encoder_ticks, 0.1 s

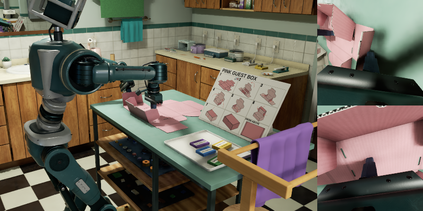R joints 85 14 -105 77 -92 73 -114, 498 -33 15, 1 0 -100, 3 100 0, 0. L joints 77 52 -95 81 -60 60 -165, 501 215 34, -2 -58 -81, 1 81 -58, 0. Torso joints 414. Base. Camera -438 -1459 641, 53 78 -32, 83 -56 0
3017,2202,855,2926,1003,2882,753,0,2921,2644,963,2974,1370,2733,167,0,414,0,0,2048

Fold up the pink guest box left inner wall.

3009,2200,851,2922,999,2873,752,0,2982,2624,934,3016,1300,2753,270,0,414,0,0,2048
